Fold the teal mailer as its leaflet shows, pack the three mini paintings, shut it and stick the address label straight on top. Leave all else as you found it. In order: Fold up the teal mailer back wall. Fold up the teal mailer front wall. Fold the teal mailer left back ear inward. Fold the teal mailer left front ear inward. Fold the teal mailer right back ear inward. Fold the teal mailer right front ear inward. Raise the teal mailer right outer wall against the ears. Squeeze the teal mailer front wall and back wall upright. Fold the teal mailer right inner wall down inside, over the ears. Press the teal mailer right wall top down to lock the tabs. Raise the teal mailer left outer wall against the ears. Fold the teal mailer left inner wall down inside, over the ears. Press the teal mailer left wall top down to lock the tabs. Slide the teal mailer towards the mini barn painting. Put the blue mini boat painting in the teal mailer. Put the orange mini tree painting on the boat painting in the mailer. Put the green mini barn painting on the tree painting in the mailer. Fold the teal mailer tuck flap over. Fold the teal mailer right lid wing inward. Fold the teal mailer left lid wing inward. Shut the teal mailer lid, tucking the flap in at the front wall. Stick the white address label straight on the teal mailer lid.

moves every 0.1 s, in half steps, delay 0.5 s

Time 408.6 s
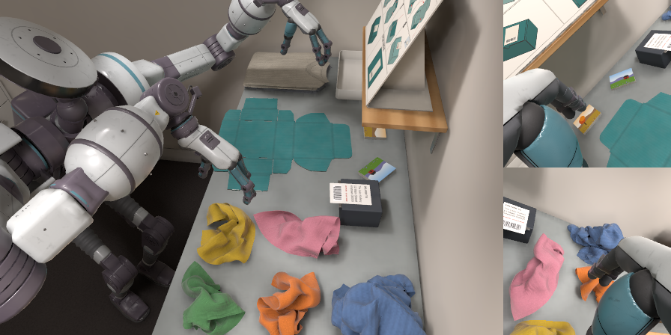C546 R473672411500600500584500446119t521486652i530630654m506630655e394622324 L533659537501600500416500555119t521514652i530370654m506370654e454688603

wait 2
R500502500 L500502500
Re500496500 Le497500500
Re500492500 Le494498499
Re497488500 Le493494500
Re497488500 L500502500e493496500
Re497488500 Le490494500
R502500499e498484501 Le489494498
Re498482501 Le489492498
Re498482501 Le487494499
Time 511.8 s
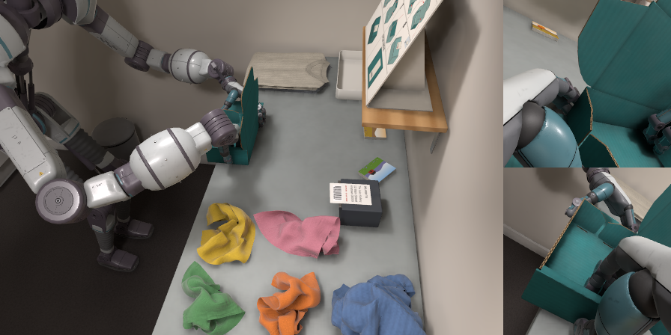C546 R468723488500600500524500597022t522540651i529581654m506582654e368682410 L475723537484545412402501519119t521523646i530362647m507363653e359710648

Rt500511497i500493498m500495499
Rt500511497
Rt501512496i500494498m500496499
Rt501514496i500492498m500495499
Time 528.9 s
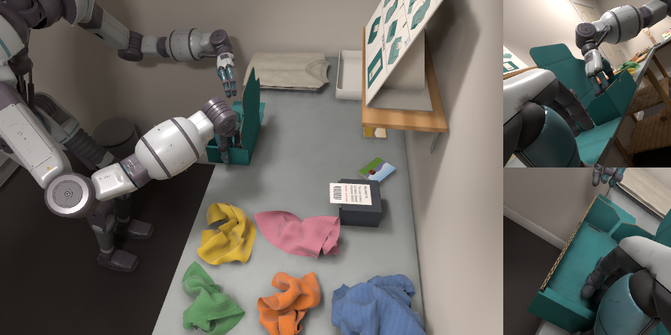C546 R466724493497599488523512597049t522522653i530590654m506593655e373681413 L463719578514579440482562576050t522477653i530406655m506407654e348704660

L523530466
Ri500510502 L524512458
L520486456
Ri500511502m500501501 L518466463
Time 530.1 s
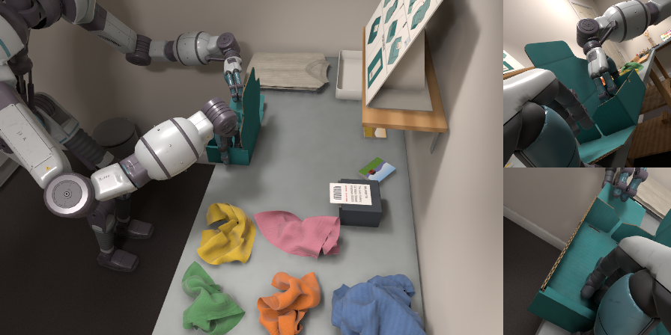C546 R466724493497599489523512597049t521522653i530591654m505593655e372681413 L472715564513579440484562577051t522478653i530406655m506407654e359706653

Ri499514502 L506468422500508500500
L502478434t500497500
Rm500499500 L503488466
Ri499515501 L506488505500500500500
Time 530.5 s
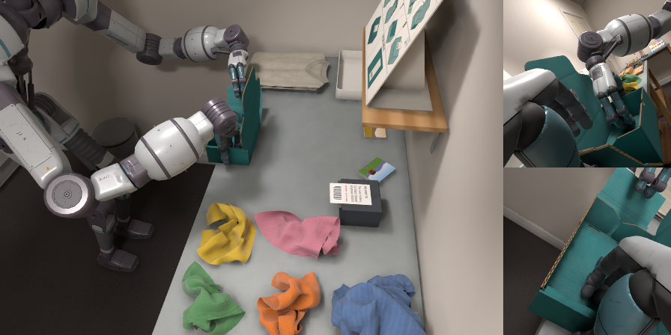C546 R466724492497599489523512597050t521522653i530592654m506594654e372681413 L476702552507579438491562578052t521479653i530406655m506407654e373704648

L509486550503500500500
L514484584
L518488603506500501500
Ri499515501 L519500609507500503500t501499500e490466559
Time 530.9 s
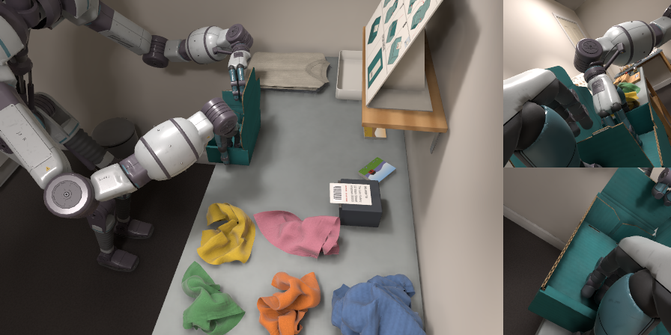C546 R466724492497599489523511597050t522522653i530592655m506594655e372681413 L476696538504579439495562579050t521477653i530406655m506407654e382703641

Ri500516501 L522512610508498501500t501500500
L524526608508498501500t500501500
Ri500516500 L521544594511498502500
L519562578514496502500
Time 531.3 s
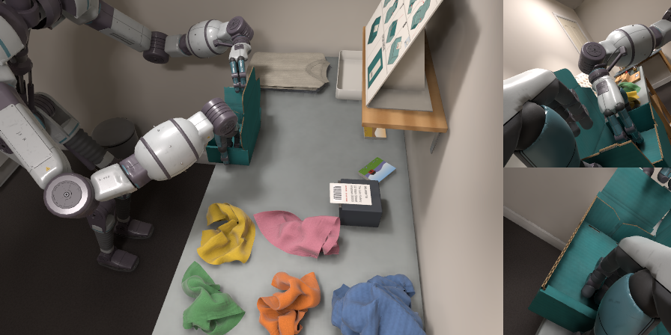C546 R466724492497599489523511597050t522522653i530592655m506593655e372681413 L477693549504580440495560580049t521476653i530406655m506407654e383701645

Ri500516500 L512580548514496502500t500501500
L507586520511494502500
Ri500517501 L499574481508498501500
L494554455
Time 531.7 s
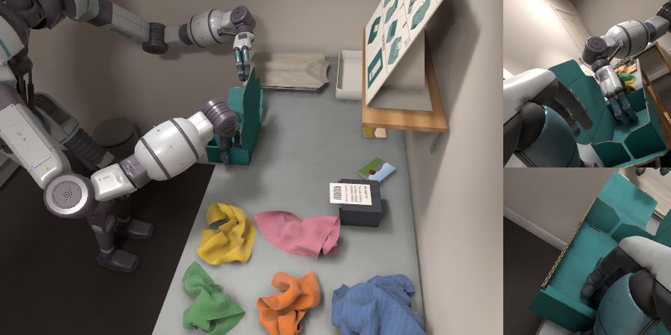C546 R466724492497599489523511597050t522522653i530592655m506593655e372681413 L481695571504583444494556583049t521476653i530406655m506407654e380695656

L493518436500506500500
L489506419497512500500
Rt500502500i500512501 L489492409497518500500m500497501
R500528500t500508500i500499501m500498500 L496470419494520499500
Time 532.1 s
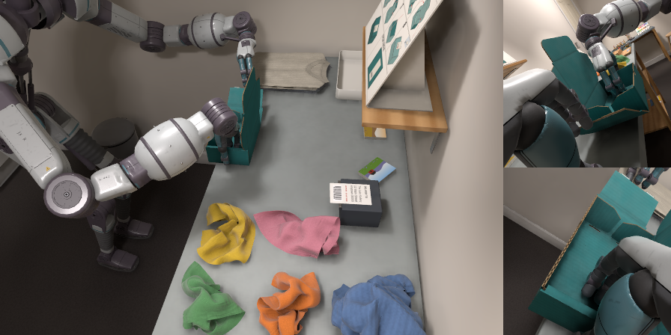C546 R466724492497599489523512597050t522522653i530592654m506593654e372681413 L482710579505587451490549586050t521477653i530406655m506407654e377694659

Rt501515498i500492500m500495499 L496468426496520501500
Rt501520497i500488499m500493498 L496478426494520502500m500499500
R499526498t501518497i500490499m500496499 L495488427496516501500
Rt501516498i500492500m500499500 L495498427496512501500e525506460
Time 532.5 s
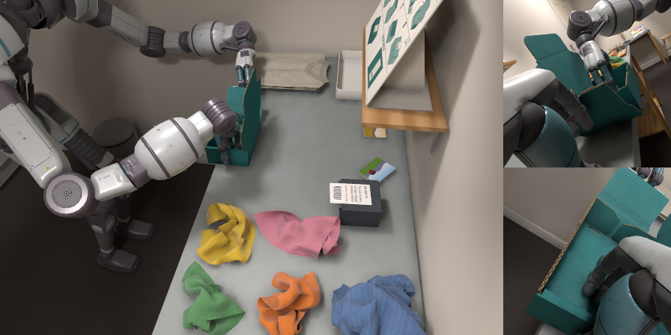C546 R466724492497599489523512597054t521520653i530595654m506593655e372681413 L480713567503586449495551586049t521477653i530407655m506407654e378698653

R499526498t501512498i500497500m500502500 L493510436496508501500e514510465
Rt500508499i500499501m500503501 L493520446494504502500e505514469
Rt500506500i500501501 L494524460i500494501
Rt500505500i500503501m500502501 L496520471497500500500i500493501m500501500
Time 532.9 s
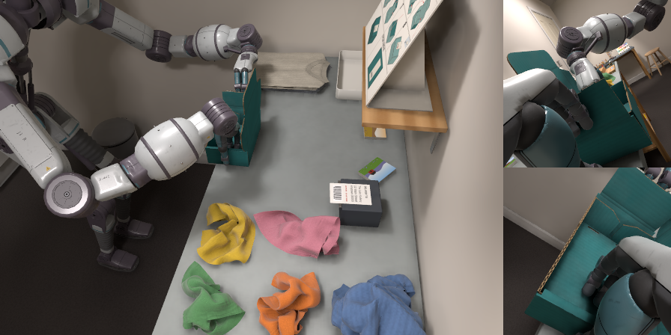C546 R466724492497599489523511597049t521521653i530593654m506587653e372681413 L478707552496584446506554584050t521477653i530407655m506407654e386699645

Rt500505500m500502500 L501514484
Rt500504500i500504501 L503510493500500500500i500499500
Ri500504501 Li500501500
Rt500503500 Lm500499501
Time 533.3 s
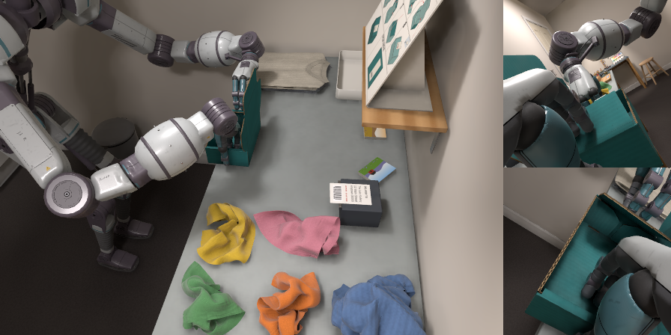C546 R466724492497599489523512597049t521521653i530590653m506589654e372681413 L477708540492582444510557582048t521477653i530410654m506406654e390701637

hold
R499528498t500505499 L503504498503500500500i500501500
Rt500507499i500503501 L508508494506500501500
Ri500502501 L511512487512502499500t500497500i500503500m500502500
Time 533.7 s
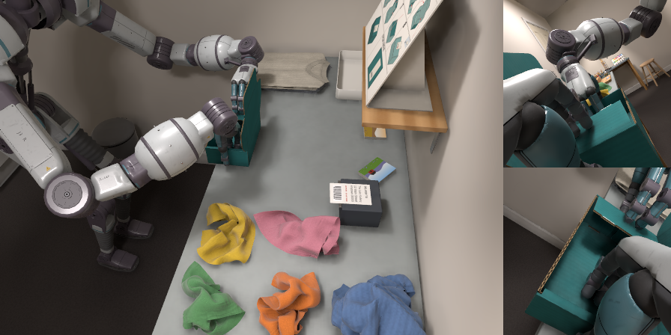C546 R466724492497599488523512597050t521520653i530590653m506590654e372681413 L476710537493582443511558581050t521477653i530405655m506407654e389702635

Rt501509499m500500501 L515516479520502498500t500494499i500504499
L514518475529502496500t501491499i500505499m500503499
L514520478534502495500t500496500i500502500
Rt500508499 L510524483536500496500t500499500m500501500
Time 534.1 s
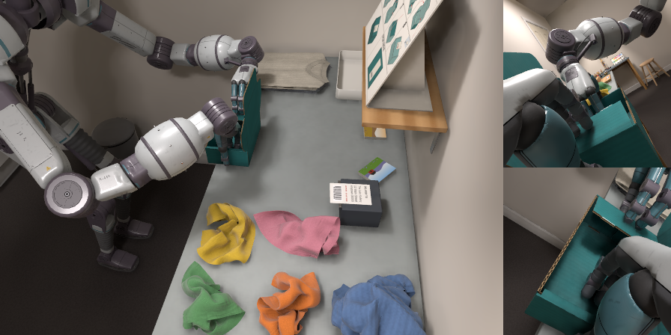C546 R466724493497599489523512597050t521520653i530590653m506590654e372681413 L476710537493582443510557582050t521477653i530407655m506407654e389702635

Rt500507499 L506524488536500496500t500497500i500501500m500502500
L503526490536500496500i500502499
Rm500501500 L503526493535500494500m500503500
Ri500503501 L504526495533500494500t500497499i500502500m500503500
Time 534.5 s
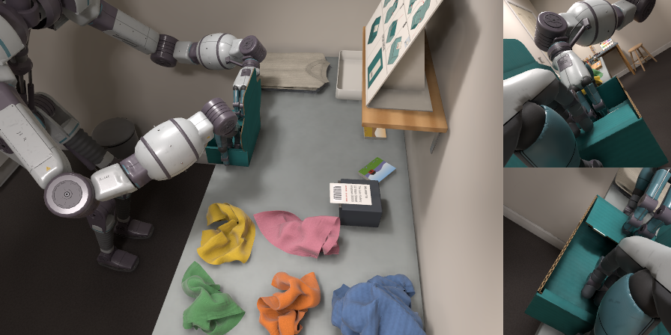C546 R466725492497599489523512597050t521520653i530590653m506590654e372681413 L478713534494590456513544589041t522471653i530411654m506409654e394699634

L503522498529500496500t500497499
Ri500502501 L503518498522500499500
Rt501509499 L504512499514500499500t500498500i500502500m500502500
Ri500501501 L504508502507502500500t500497500
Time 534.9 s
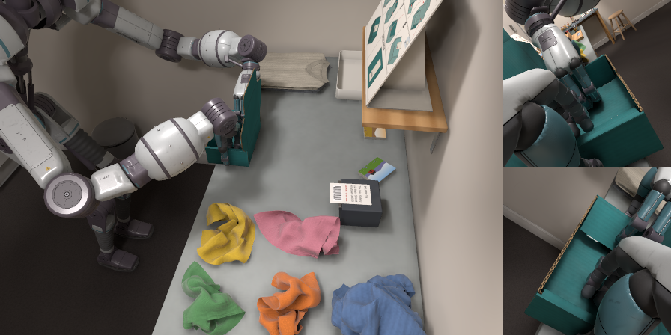C546 R466725493497599489523512597050t521520653i530590653m506590654e372681413 L479717533497598480514521597039t522471653i530412654m506410654e401694634

L505502504i500502500m500502500
L505500506500502500500t500497500i500503500m500502500
L505500506m500503500
L505498506500502500500t500497500
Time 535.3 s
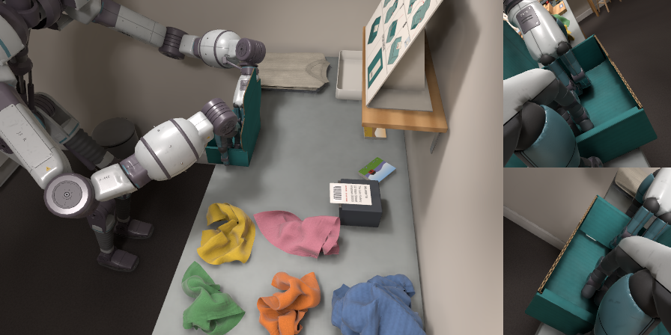C546 R466725492497599489523511597050t521520653i530590653m506590653e372681413 L479721533499600498514503599035t522468652i530414654m506412654e406690632

L506498505i500504500m500504500
L506498505500502500500t500498499i500504499m500504499
Lt500498499i500504499m500504499
L505500504t500498500i500504499m500504499
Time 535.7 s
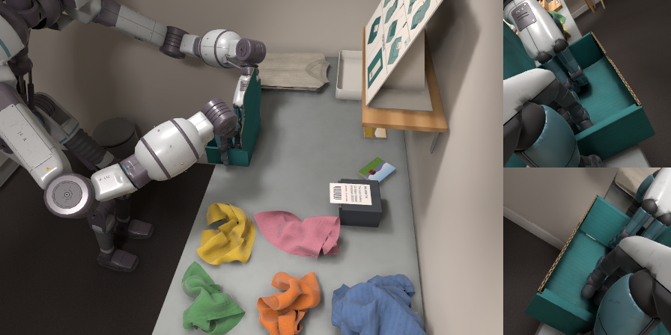C546 R466725492497599489523511597050t521520653i530590653m506590653e372681413 L479721534499600500516501599032t522466652i530414654m506413654e407689632

Lt500498500
L503504500t500498500i500504499
L502504499t500496499i500505499m500503499
Lt500496499i500505499m500504499
